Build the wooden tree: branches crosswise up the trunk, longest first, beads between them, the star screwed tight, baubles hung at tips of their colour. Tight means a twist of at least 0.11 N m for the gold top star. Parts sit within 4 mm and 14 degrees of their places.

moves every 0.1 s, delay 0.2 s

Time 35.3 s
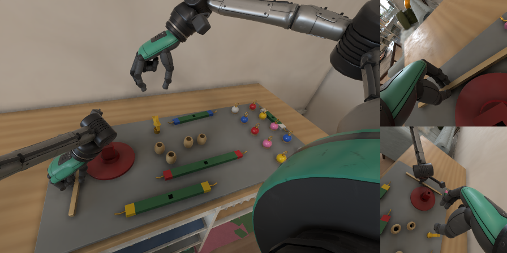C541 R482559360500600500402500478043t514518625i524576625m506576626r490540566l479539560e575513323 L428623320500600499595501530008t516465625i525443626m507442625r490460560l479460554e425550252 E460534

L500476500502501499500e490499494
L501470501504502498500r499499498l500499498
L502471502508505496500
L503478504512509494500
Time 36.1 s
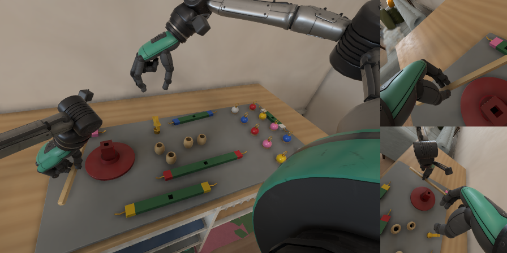C541 R481560360500600500402500478043t514518625i524576625m506576626r490540566l479539560e575513323 L430608323509598515598489517008t515465625i524443626m507442625r490458556l478459551e413547245 E460534

L504487506517513492500
L504487507518513491500
L504487507518513491500
L504487507517513492500
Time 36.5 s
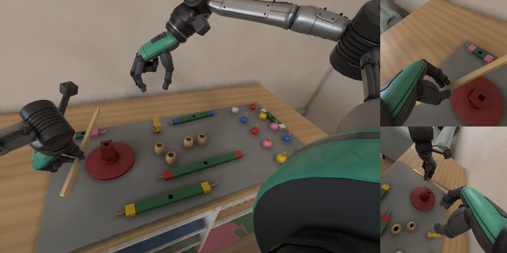C541 R481560360500600500402500478043t514518625i524576625m506576626r490540566l479539560e575513323 L432602327525590536597476493008t515465625i524443626m507442625r490457556l478459551e403548234 E460534

L504487507517513492500
L504488508518513491500
L503488508518513491500
L503488508518513492500
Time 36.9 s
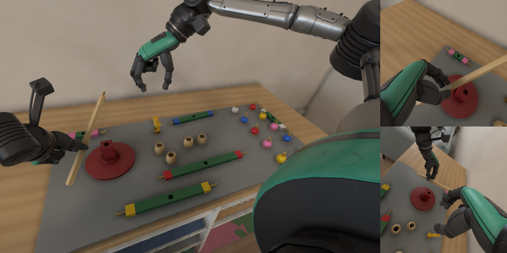C541 R481560360500600500402500478043t514518625i524576625m506576626r490540566l479539560e575513323 L435596331544574551590469468008t515465625i524443626m507442625r490457556l478459551e397551223 E460534

L504489508517513492500
L504490509517513491500
L504489509517513491500e498505492
L504489509518513491500e498500497
